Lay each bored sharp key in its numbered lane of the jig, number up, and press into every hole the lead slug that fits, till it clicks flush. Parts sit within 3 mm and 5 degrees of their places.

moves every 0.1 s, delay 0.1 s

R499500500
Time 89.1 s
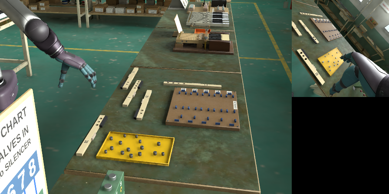C525 R436632553500600500598500518096t515488623i521606624m504606625r487607622l472604602e346532581

B501502499
B505507497
B511513493
B518521489
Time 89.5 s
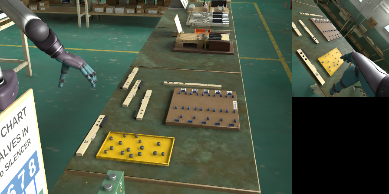C525 R437632555500600500599500517096t515488623i521606624m504606625r487607622l472604602e347532584

B524527485
B528534482
B533539479
B537544477
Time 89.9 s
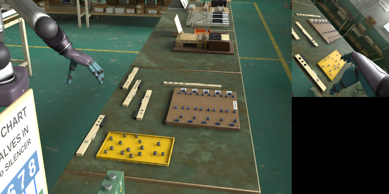C525 R444632563500600500599500513096t515488623i521606624m504606625r487607622l472604602e353532593

B541547475
B543551473
B546553471
B548555469
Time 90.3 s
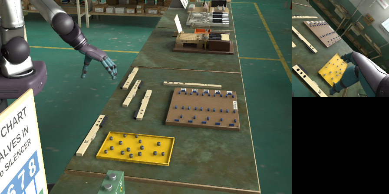C525 R457632578500600500600500504096t515488623i521606624m504606625r487607622l472604602e371532618

B549556469
B549557469
B548556470
B546554471
